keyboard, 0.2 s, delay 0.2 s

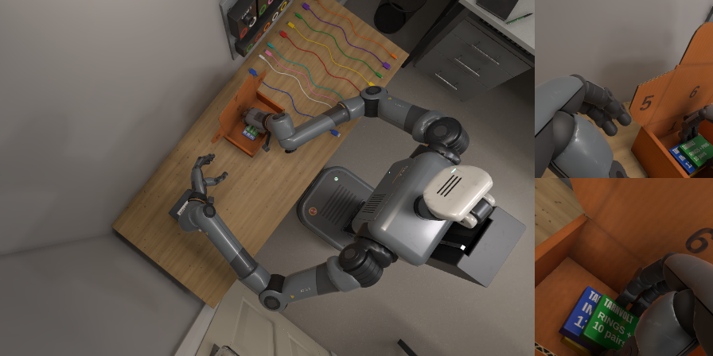R -47 1198 302, -1 100 0, -82 -1 57, 45, tips 17 16 124, 26 78 125, 6 78 124, -15 79 121. L -177 1096 130, 61 62 50, 64 -1 -77, 60, tips 17 -9 123, 27 -85 125, 6 -85 125, -16 -85 121. Base. Camera 2068, 0 100 8, 100 0 0

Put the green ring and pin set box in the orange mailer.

R> z14 thumb 0 -5 0 index 0 4 0 middle 0 6 0 ring 0 4 0 L> x1
